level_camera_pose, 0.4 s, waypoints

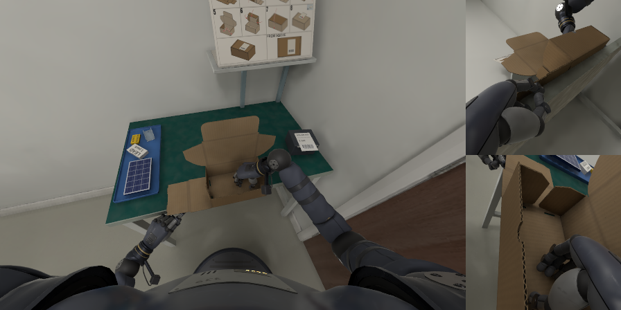R 53 598 306, 5 100 -2, -95 6 31, 30, tips 14 24 125, 21 70 126, 4 70 126, -12 70 122, -28 72 109. L -228 679 194, 43 48 76, -41 86 -30, 0, tips 32 -78 94, 29 -110 121, 5 -40 64, -10 -37 58, -22 -38 55. Base. Head 0 52. Camera 1367, 0 79 62, 100 0 0
R513650326505600498405506531030t500500500i500500500m500500500r500500500l500500500 L443670299543548576459586470000t500500500i500500500m500500500r500500500l500500500 B500500500 E500500

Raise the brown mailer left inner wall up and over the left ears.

R514652326507600497405508531035i500509501 L446652304559541570463590478000m500501500r500500501 E500499
